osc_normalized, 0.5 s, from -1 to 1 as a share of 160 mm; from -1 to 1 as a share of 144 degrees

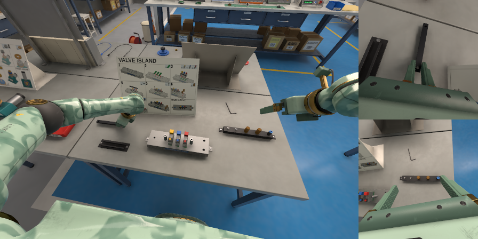R 511 -297 241, 54 12 -83, 20 -98 -1, 110. L 515 389 25, 0 62 -79, 100 0 0, 15. Base. Camera 137 11 600, 61 9 -78, 15 -99 0

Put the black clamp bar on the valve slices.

[0.000, 0.000, 0.000, 0.000, 0.000, 0.000, -1.00, -0.045, -0.126, 0.527, -0.002, 0.000, 0.099, 0.99, 0.000, 0.000, 0.000]
